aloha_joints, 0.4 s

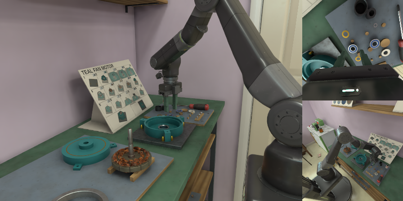R joints 30 47 73 0 59 -4, 521 -336 60, 0 1 -100, -43 -90 -1, 46. Torso joints 454. Base. Camera 187 648 403, 39 -88 -28, -92 -40 -3
[0.516, 0.827, 1.281, 0.006, 1.038, -0.075, 0.41, 0.454, 0.000, 0.000, 0.000]

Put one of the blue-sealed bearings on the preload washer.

[0.517, 0.841, 1.284, 0.003, 1.016, -0.075, 0.41, 0.454, 0.000, 0.000, 0.000]
